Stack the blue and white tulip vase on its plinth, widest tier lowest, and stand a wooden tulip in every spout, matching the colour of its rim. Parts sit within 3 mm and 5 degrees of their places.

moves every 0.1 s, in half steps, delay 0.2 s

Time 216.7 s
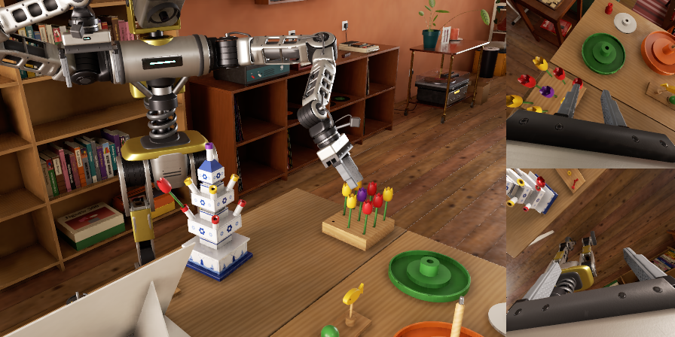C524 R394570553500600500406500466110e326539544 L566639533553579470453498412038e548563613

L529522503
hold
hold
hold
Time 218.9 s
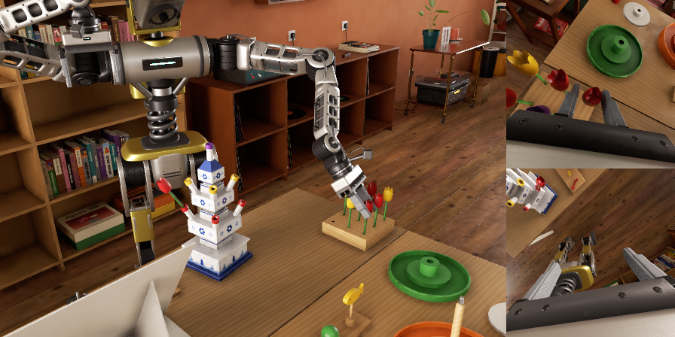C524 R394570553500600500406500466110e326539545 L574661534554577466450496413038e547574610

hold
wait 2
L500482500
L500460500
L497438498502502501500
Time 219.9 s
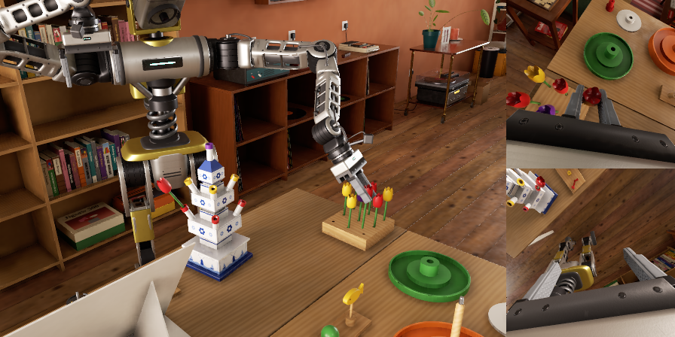C524 R394570553500600500406500466110e326539544 L572647533552578466447498415025e549569614

L418440454512516503500e486468464
L413446450511516505500e479468452
L411448449511516505500
L410452451511516505500
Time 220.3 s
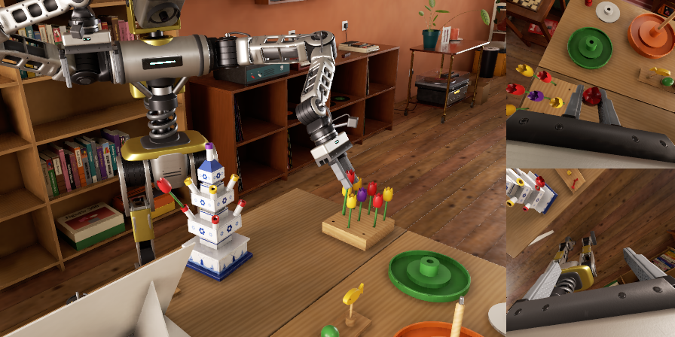C524 R394570553500600500406500466110e326539544 L556633524546582467438503422025e547561609

L408454450509516504500
L407458449509516504500
L407460449511516505500e453474437
L405464448511516505500
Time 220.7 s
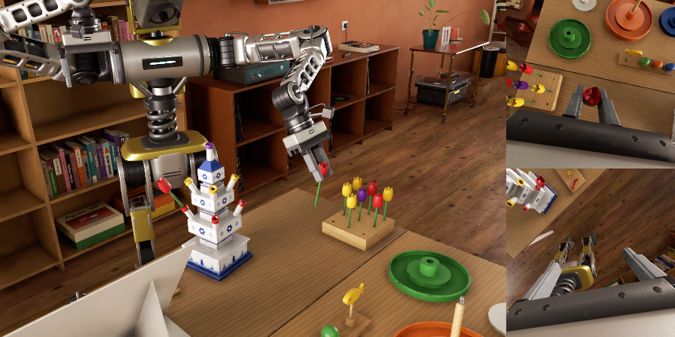C524 R394570553500600500406500466110e326539544 L537623514539586468429506430025e541556597

L405466448509516504500
L402472448509516504500
L403476446511516505500
L402480445511516505500e422498437
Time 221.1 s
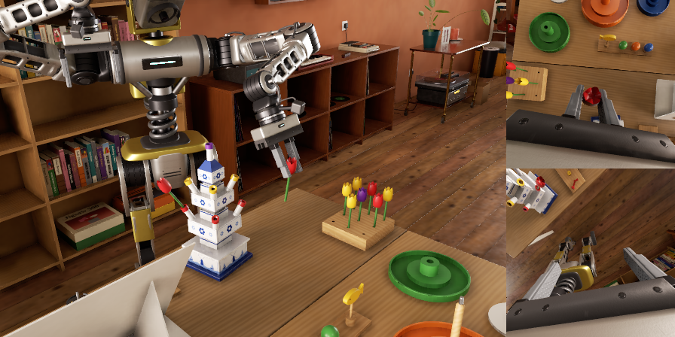C524 R394570553500600500406500466110e326539544 L517615502533590471421509440025e531551584

L401484447509516504500e416496443
L398490450509516504500
L399500456509516504500
L405522469509516504500
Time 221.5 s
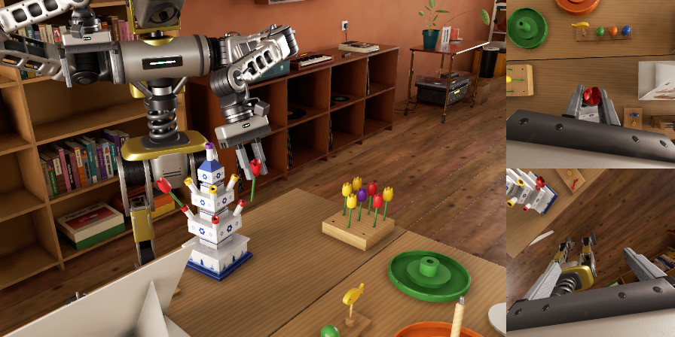C524 R394570553500600500406500466110e326539544 L495611491527593475414511450025e514551571

L416540484508516503500
L445546499506512502500
L474540509505508503500
L493524510503504502500
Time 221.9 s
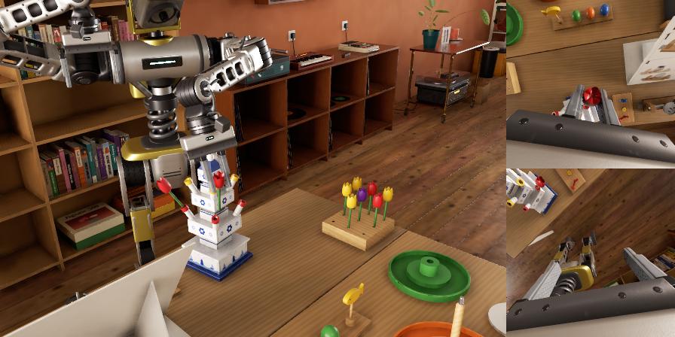C524 R394570553500600500406500466110e326539544 L476617486522595479409512461025e497557562

hold
L502502501
L502500501
hold
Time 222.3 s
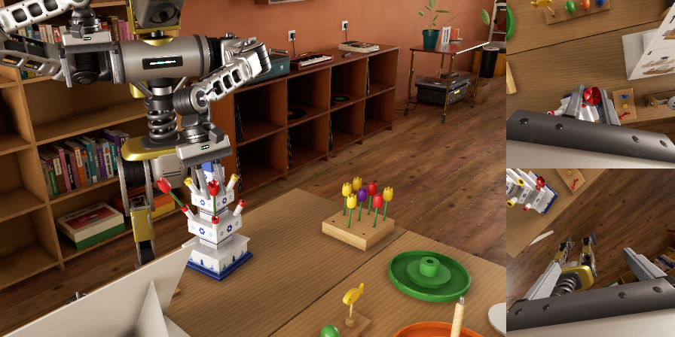C524 R394570553500600500406500466110e326539544 L474621487520596480407512464025e496560562

L500500500
L498512506
L497522512501500498500
L497528515e506502502
L497528515
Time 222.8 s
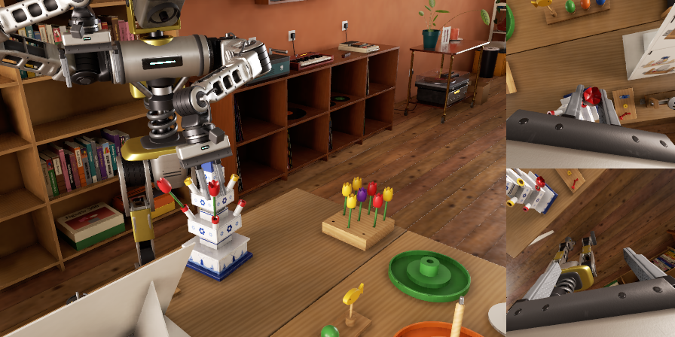C524 R394570553500600500406500466110e326539544 L474622488520596480408512464025e497560562

L497528515
L497528515
L499524512
L499516509500502500519
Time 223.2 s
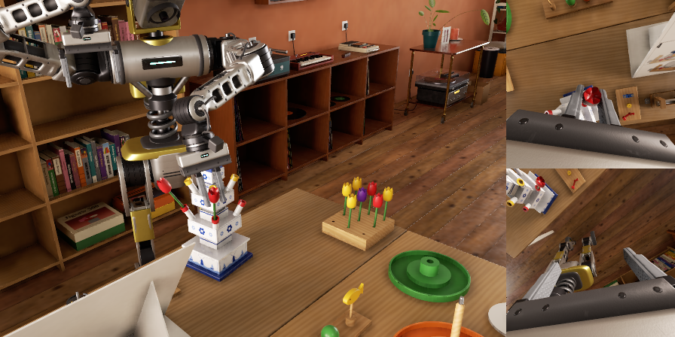C524 R394570553500600500406500466110e326539544 L474628491521596481408513464025e498561562

L499508504
hold
hold
hold
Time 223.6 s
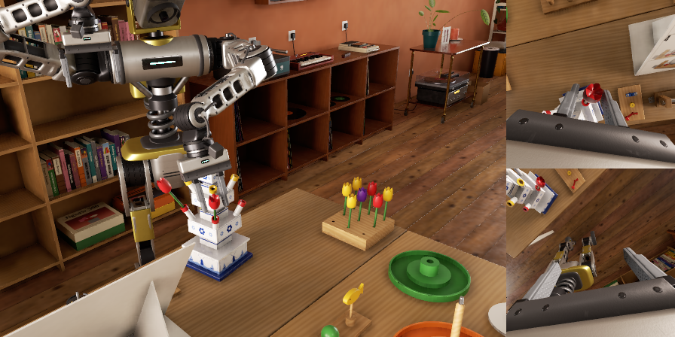C524 R394570553500600500406500466110e326539544 L473631493521596480407513465044e500562563

hold
L501478488
L504454476
L509430465501496503500
L519418462501494503500
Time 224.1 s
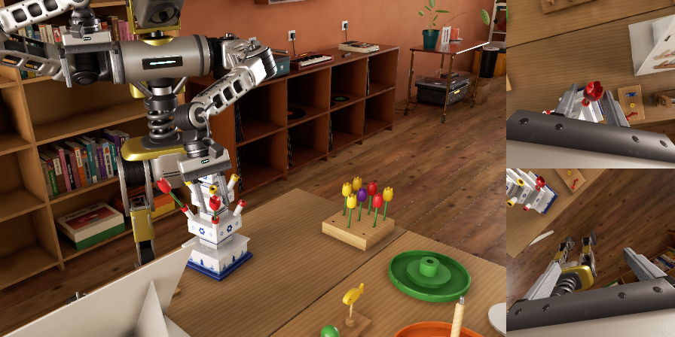C524 R394570553500600500406500466110e326539544 L474630492521596481407513465044e499562563

L545426477501492503500
L570446500499492504500e537470513
L591478523501492506500e573478528
L595504538501490506500e588488538
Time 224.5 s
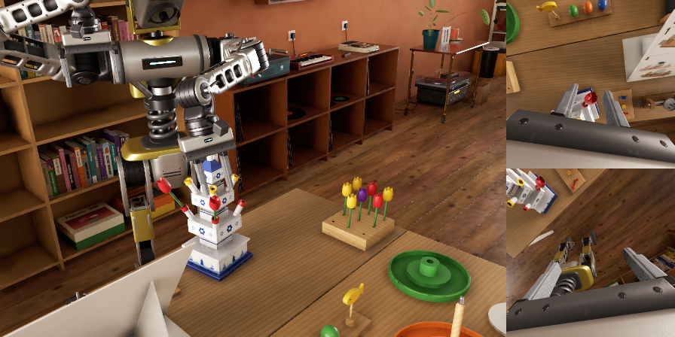C524 R393570553500600500406500466110e326539544 L478615485520596482409511461044e496557562

L591524547501490506500
L588530552501490506500
L587534554501490506500
L585534553501490506500
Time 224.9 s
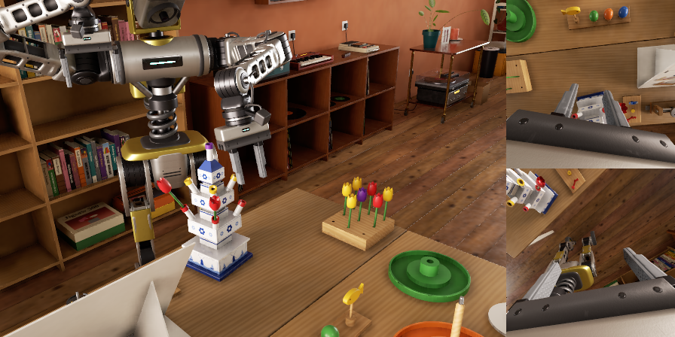C524 R394570553500600500406500466110e326539544 L497614492517597483411508455044e513555569

L585536553502492504500e562510552
L585536553502492504497e557510555
L585534553501490506500e552514555
L587534554501490506500e548516557
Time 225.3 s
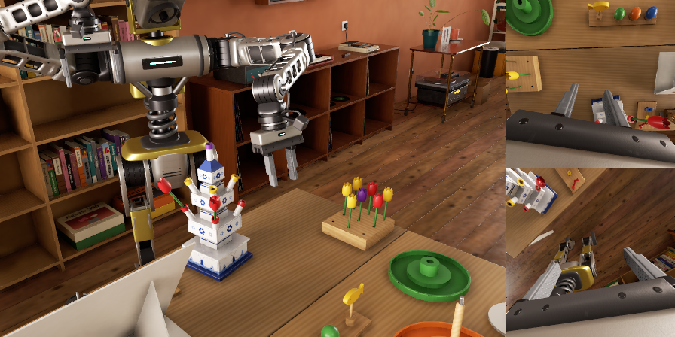C524 R394570553500600500406500466110e326539544 L516621504514598485414505449044e528557580

L588534552502490504500e541514554
L585536553502490504500
L585536553501490506500
L586534551499492504497
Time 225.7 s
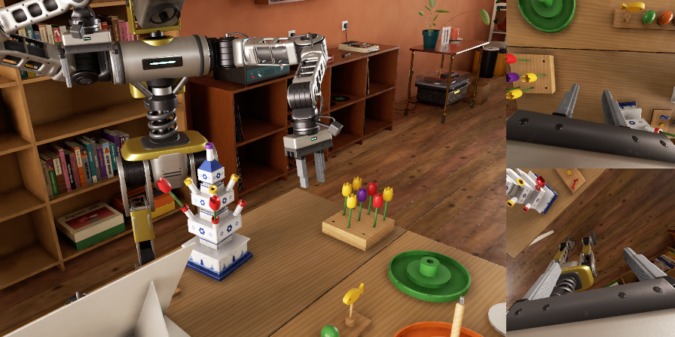C524 R394570553500600500406500466110e326539544 L534628515512598487418502443041e539560592

L585534553499492504500
L585534553501490506500
L585534553502490504500e515512535
L586534551502490504500
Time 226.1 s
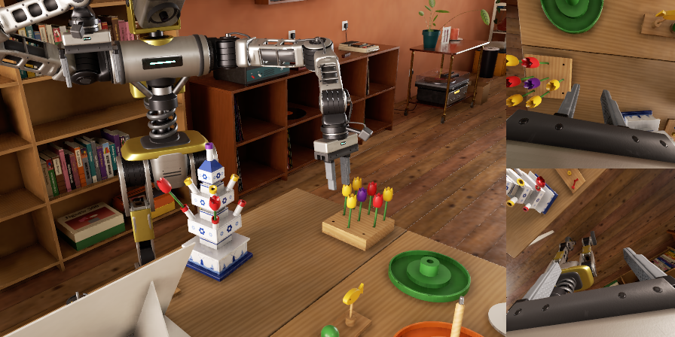C524 R394570553500600500406500466110e326539544 L552636526509599487421499438038e545565603

L586532551499490504500
L583534552499490504497
L570528543501492503497
L552520530501494503500
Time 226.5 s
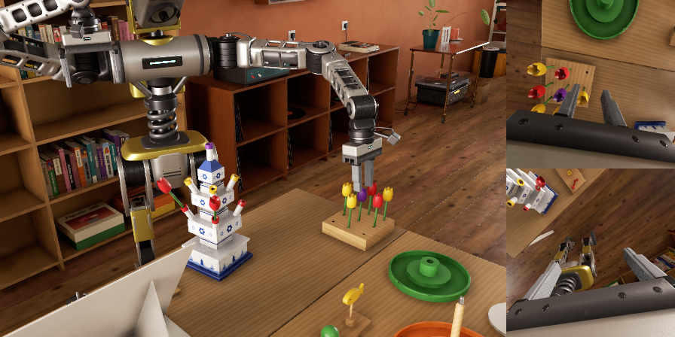C524 R394570553500600500406500466110e326539544 L570643538506599489426497432038e548568610

L528510516
L510504507
hold
hold
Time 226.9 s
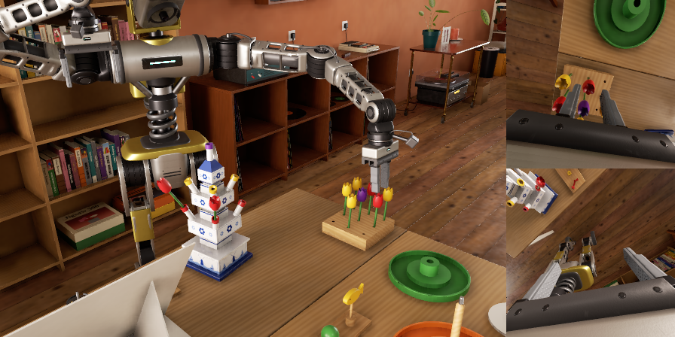C524 R394570553500600500406500466110e326539544 L582648545504599489430495429035e548572612

hold
hold
L498518499
L497538501
L497552501
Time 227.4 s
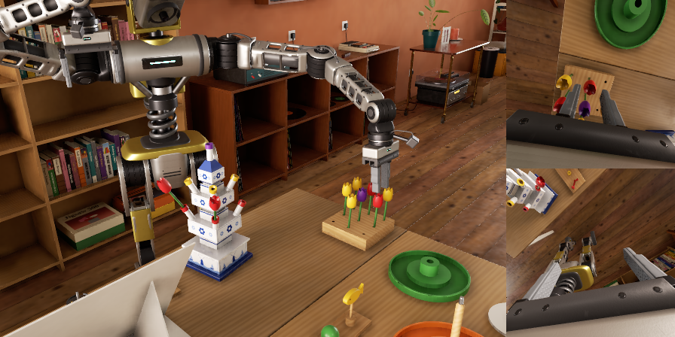C524 R394570553500600500406500466110e326539544 L582648545504599489430495429035e548572612

L498552499
L498546499e491516484
L497536501
L498520499
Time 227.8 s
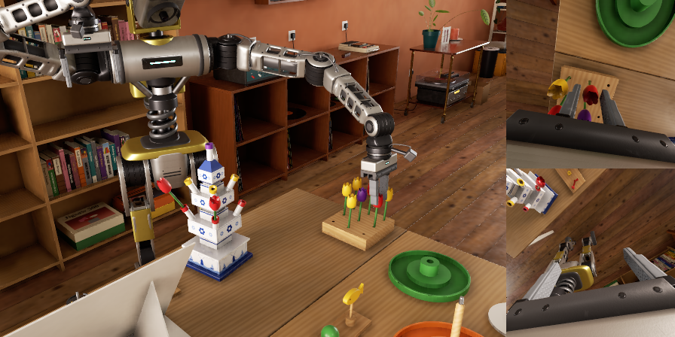C524 R394570553500600500406500466110e326539544 L582658545504599489430495429035e547577610

hold
L500500500
L500498500500500500465
hold
L500500500
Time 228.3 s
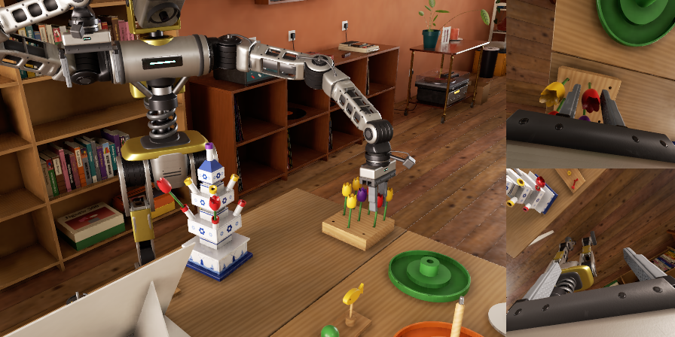C524 R394570553500600500406500466110e326539544 L581662545504599489430495429035e546578608

hold
hold
hold
hold
hold
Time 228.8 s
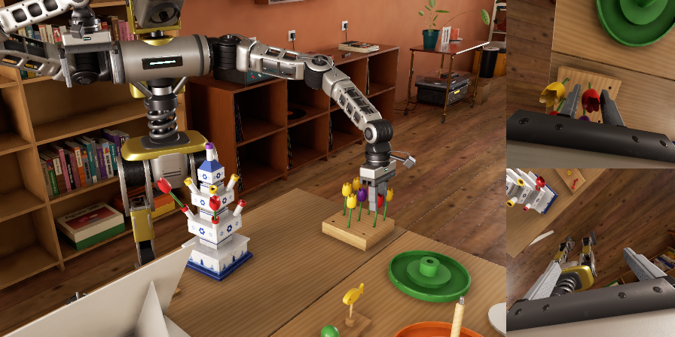C524 R394570553500600500406500466110e326539544 L581662545504599489430495429026e546578608

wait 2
L500480500
L502460501
L502438501
L499424502
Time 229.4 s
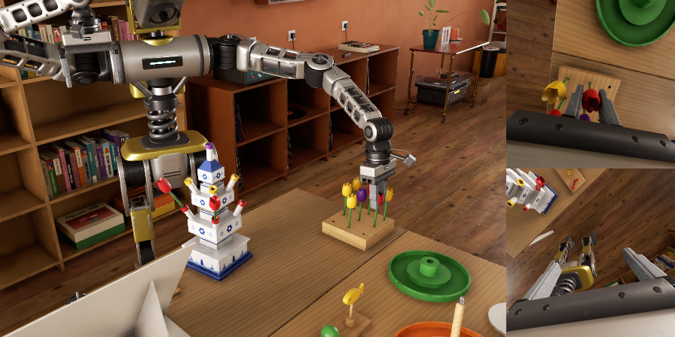C524 R394570553500600500406500466110e326539544 L581659545504599489430495429026e546578608

L491406499498500499500
L480396501496500499500
L464394502493498500500e512454547
L449402504489496498500e511462556
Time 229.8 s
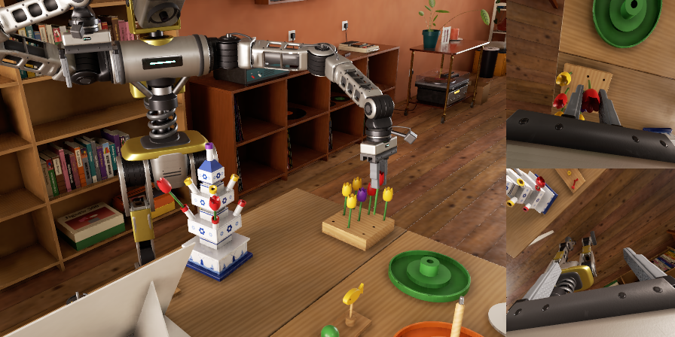C524 R394570553500600500406500466110e326539544 L580642545505599488430495429026e549570614

L430418503489496498500e506470555
L415432505488496499500
L400450505488496499500
L393464505488496499500
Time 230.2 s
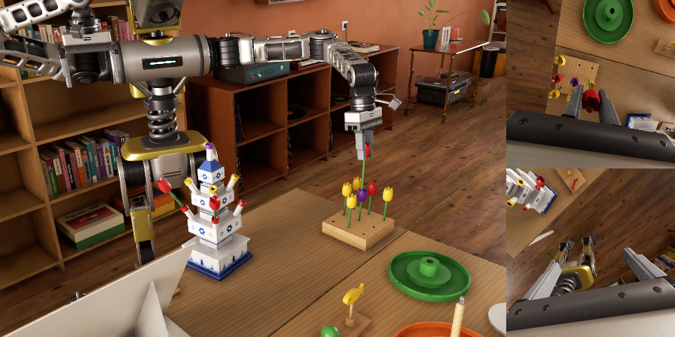C524 R394570553500600500406500466110e326539544 L568622545507598481431491428026e551562625

L390478505488498499500
L390484505488498499500
L387490506488496499500
L386494507488496499500
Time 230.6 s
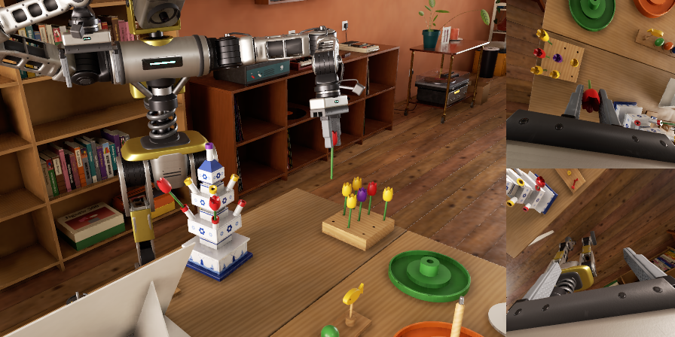C524 R394570553500600500406500466110e326539544 L546615547509596472433485427026e551561633

L386498507488498499500e499490480
L387500506488498499500e498488464
L387504506488496499500e497486452
L389508507488496499500
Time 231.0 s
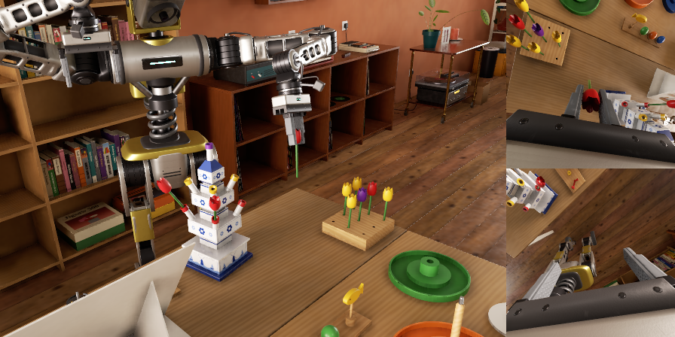C524 R394570553500600500406500466110e326539544 L522614548511593464434480427026e551561632

L389510507488496499500
L389512507488496499500
L389514507488496499500e461492386
L390516505488496499500e446496376
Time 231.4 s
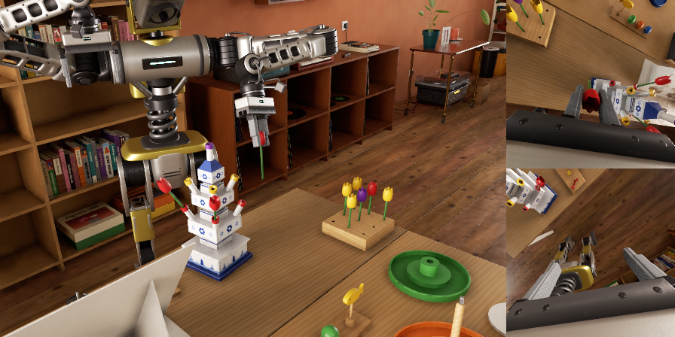C524 R394570553500600500406500466110e326539544 L498615550514589456436474427026e549558618

L395518506489496498500e430504372
L399516506489496498500e416512378
L419512505491496499500e426512406
L444508503493498500500
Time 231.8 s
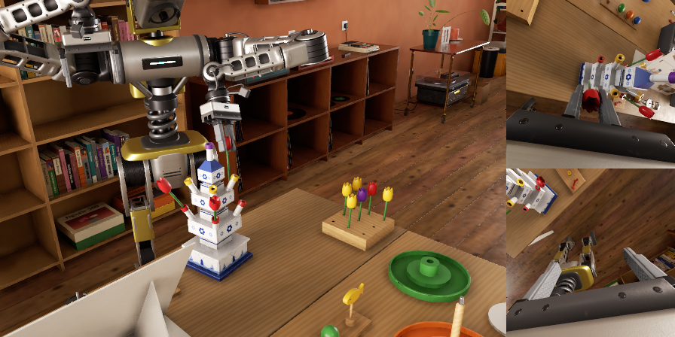C524 R394570553500600500406500466110e326539544 L475619551517585450438469428026e538558592

L472504503
L492502502
hold
hold
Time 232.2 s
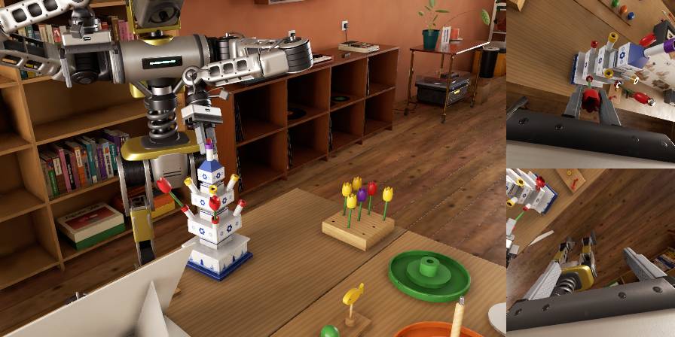C524 R394570553500600500406500466110e326539544 L465620552518582446438467429026e526560578

hold
hold
L502510494
L502522487
L503528485
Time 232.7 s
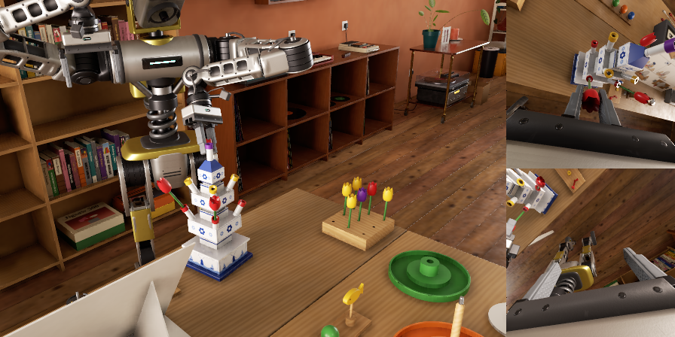C524 R394570553500600500406500466110e326539544 L465621551517583446438467429026e526560578

L501528484
L503528485
L502528487
L502522489
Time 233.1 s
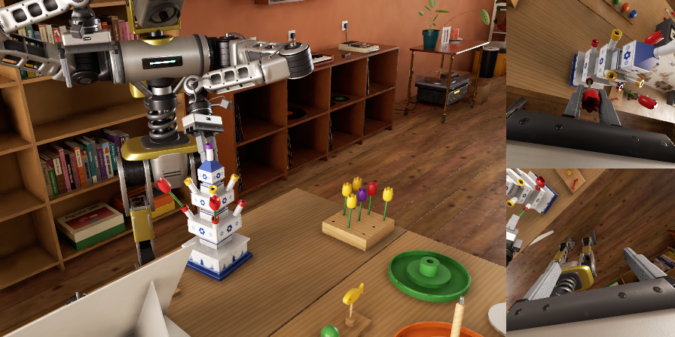C524 R394570553500600500406500466110e326539544 L465626548517583447438467429026e526564578

L500516493500500500518
L501508496
hold
hold
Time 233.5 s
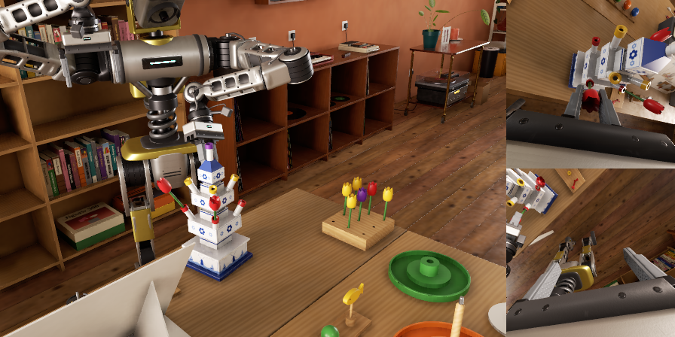C524 R394570553500600500406500466110e326539544 L466631546518583446438467429040e526567577

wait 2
L497476512e498480499
L501454523e504466505
L526450525503496502500e532468531
L558464518507490504500e556472560
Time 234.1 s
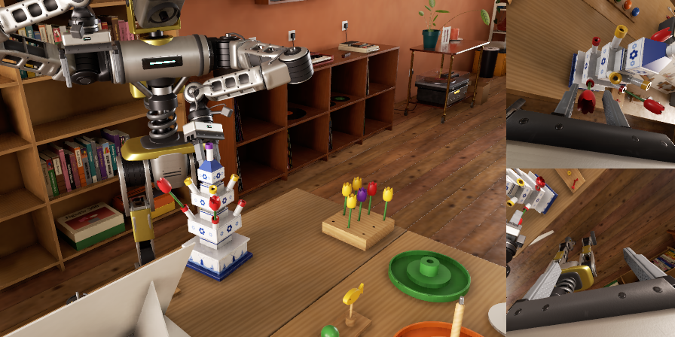C524 R394570553500600500406500466110e326539544 L466629547517583447438467429044e526565577

L587488504510486507500e574484587
L602510492512484508500e576498602
L611524486513484506500
L609526485513484506500
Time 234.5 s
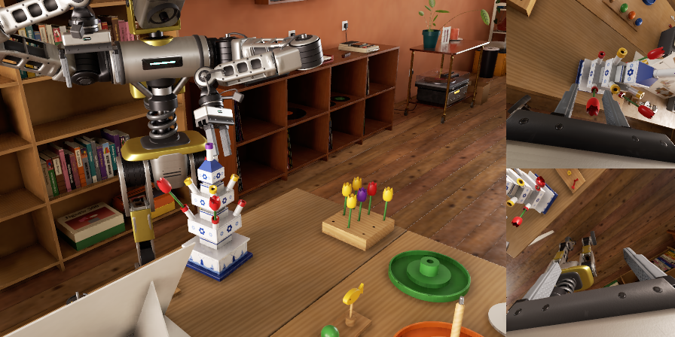C524 R394570553500600500406500466110e326539544 L476622550518585451444468424044e536560589

L608526487513484506500
L609528489513482506500
L610528495513482506500e518506563
L609526499512484508497e512504557
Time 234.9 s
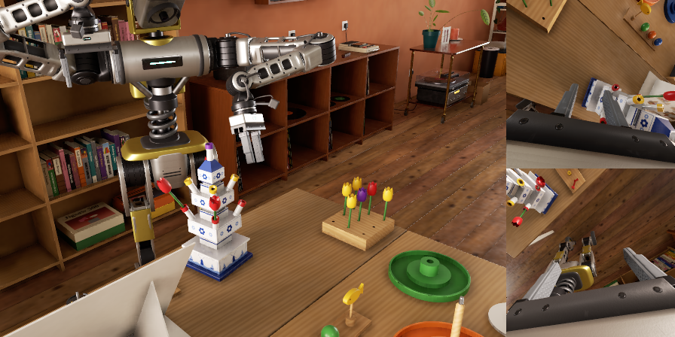C524 R394570553500600500406500466110e326539544 L500627547519590461455473415044e547562609

L608524505510484507497e510506553
L609526511511484505500e507506543
L608528515513484506500
L609528518513484506500
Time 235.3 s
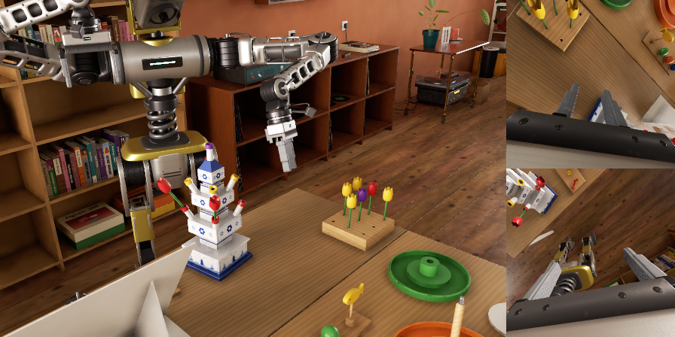C524 R394570553500600500406500466110e326539544 L523632547518594472467479408041e551564622

L607526524512484508500
L605526528512484508497
L604526532513482506500
L603526534511482505500
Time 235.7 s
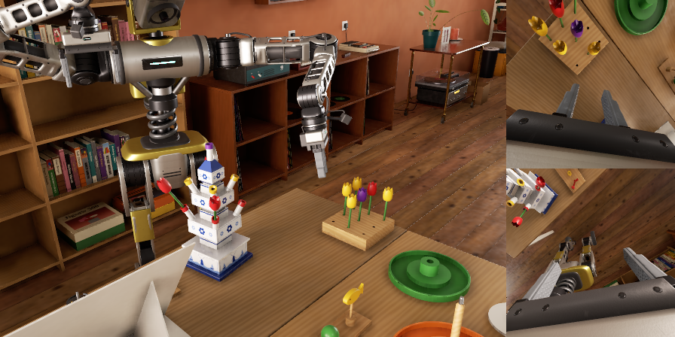C524 R394570553500600500406500466110e326539544 L546638551515597483479486403041e551566629

L603526536513484506500e502502494
L601524537513484506500e498500484
L585520529509486504500
L564518524508490503500
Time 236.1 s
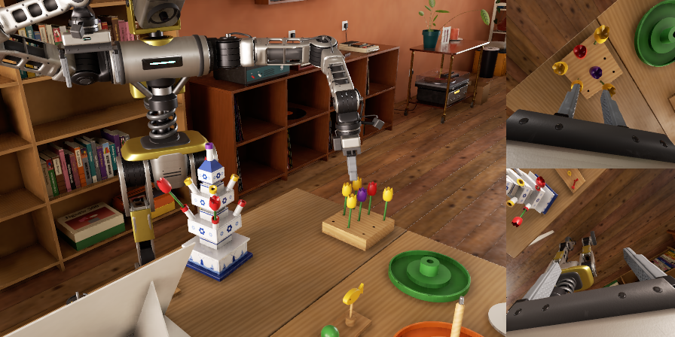C524 R394570553500600500406500466110e326539544 L568644558511599493492494400038e551567630

L535508512
hold
hold
L500500500
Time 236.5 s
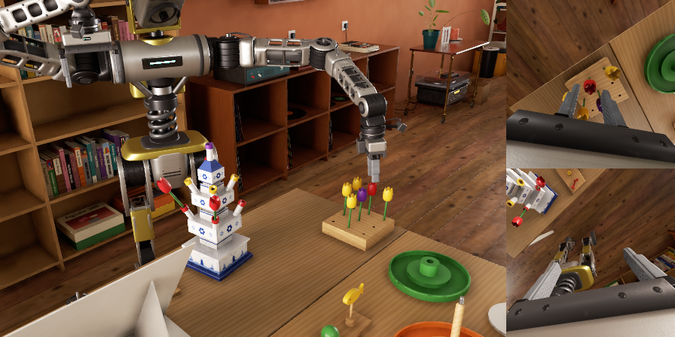C524 R394570553500600500406500466110e326539544 L582648563509600500500500400038e551568626

L500504500
L499520502
L499538502
L499550502
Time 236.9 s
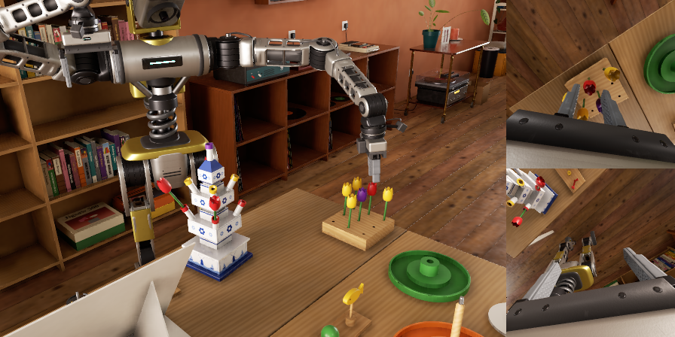C524 R394570553500600500406500466110e326539544 L582648563509600499500499400038e551568626

L497552501
L496544499
L497534501
L500520500
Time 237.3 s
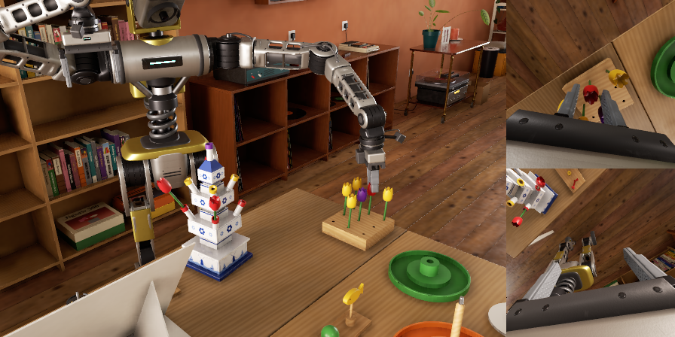C524 R394570553500600500406500466110e326539544 L582657564509600500500500400038e551572624

hold
hold
L500498500500500500462
hold
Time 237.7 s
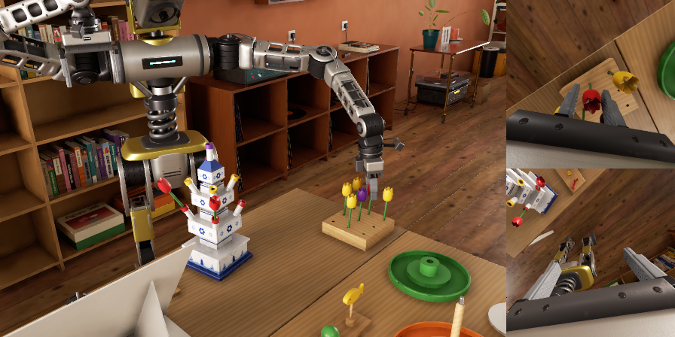C524 R394570553500600500406500466110e326539544 L581662564509600500500500400038e550574622

L500500500
hold
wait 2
L500480500
L500458500
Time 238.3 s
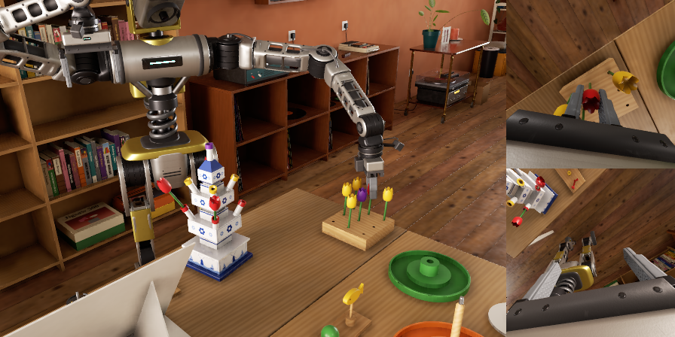C524 R394570553500600500406500466110e326539544 L581662564509600500500500400025e550574622

L502436501
L500422500e505468521
L494406498501498503500
L482394498500498507500
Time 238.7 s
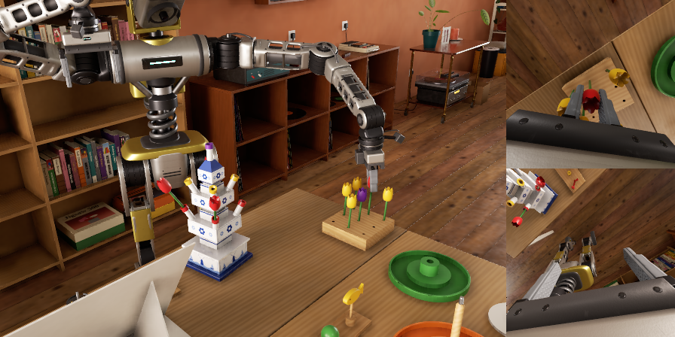C524 R394570553500600500406500466110e326539544 L582654564509600499500499400025e551571625

L466392496500498510500
L450400495501496513500
L428416492500496514500
L410436487500496514500
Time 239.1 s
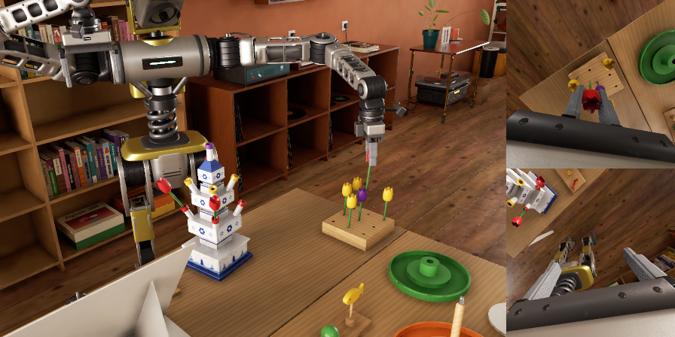C524 R394570553500600500406500466110e326539544 L578633563505600499501499400025e551565631

L396456485500496514500e499486502
L390472481500496514500e499486494
L388480472498496513500e499490480
L391484462498496513500e498492467
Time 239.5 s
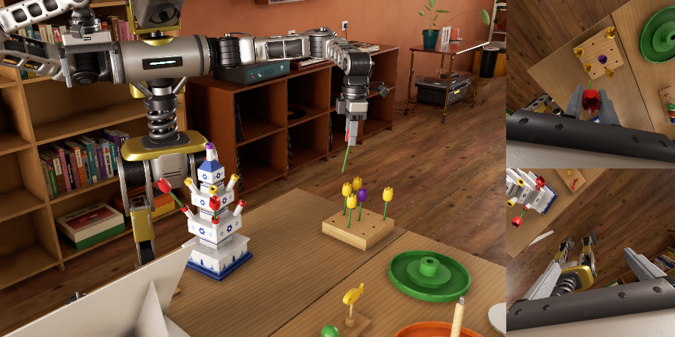C524 R394570553500600500406500466110e326539544 L560618561495600499504499400025e551561633

L394484450500496514500e495486451
L401482440500496514500
L407480430500496514500
L414484424498496513500
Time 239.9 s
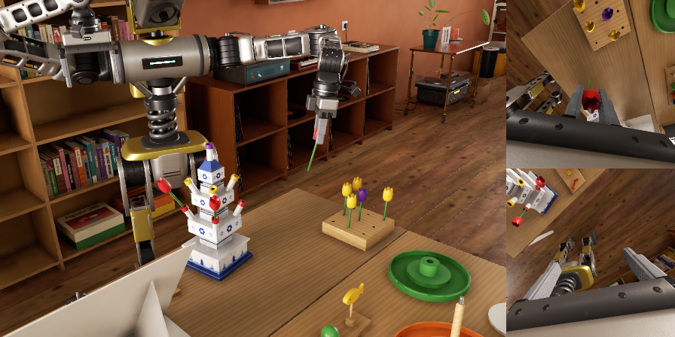C524 R394570553500600500406500466110e326539544 L537614553486599498507499400025e551559626

L416492421498496513500
L416502421497496515500e472498420
L418524432498496513500e471504429
L425542447498496513500
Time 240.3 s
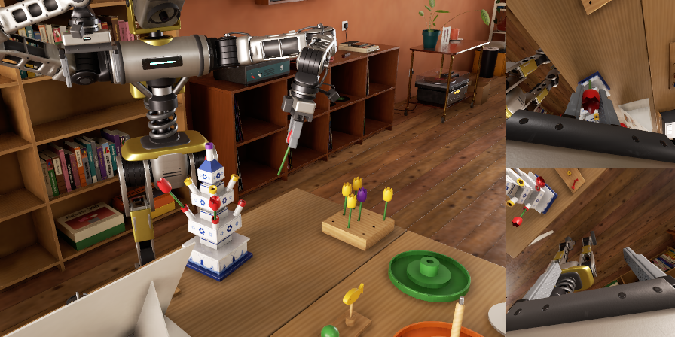C524 R394570553500600500406500466110e326539544 L518611538477597497510500401025e547557609

L445546467498496511500
L465538484498496506500
L483522496
L494510501499500502500
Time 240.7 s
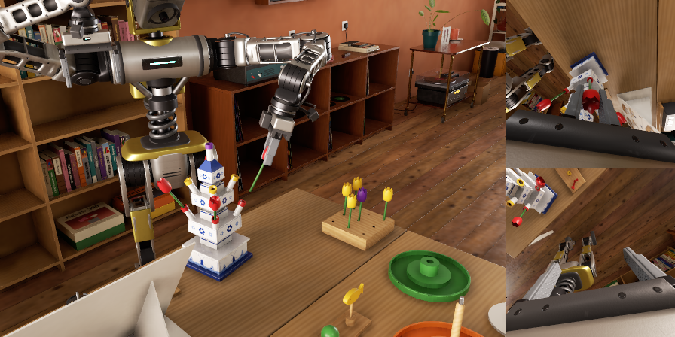C524 R394570553500600500406500466110e326539544 L503617526468595496513500401025e541560597

L500500500
hold
hold
hold
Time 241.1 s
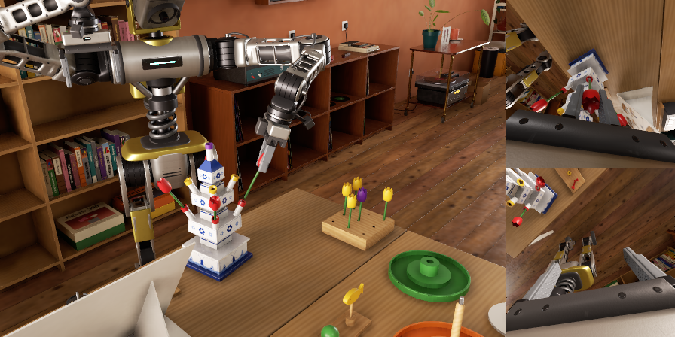C524 R394570553500600500406500466110e326539544 L500621525466594495514500401025e541561596

L494510501503500499500
L487522501503502499500
L484530499
L484528499
L484528499
